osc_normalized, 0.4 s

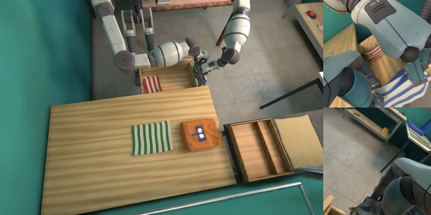R 434 443 828, 0 1 -100, 0 100 1, 1, tips 20 41 153, 29 62 155, 6 62 155. L 542 445 829, -1 -2 -100, 0 100 -2, 0, tips 21 -43 153, 30 -63 155, 6 -61 154. Base. Camera 1107 -4 1814, -32 8 -94, 16 99 3

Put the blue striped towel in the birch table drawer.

[-0.001, -0.241, -0.104, 0.033, 0.004, -0.006, 1.00, 0.000, 0.000, 0.000, 0.000, 0.000, 0.000, 0.000, 0.000, 0.000, -0.002, -0.242, -0.101, 0.077, -0.004, 0.002, 1.00, 0.000, 0.000, 0.000, 0.000, 0.000, 0.000, 0.000, 0.000, 0.000, 0.000, 0.000, 0.000]
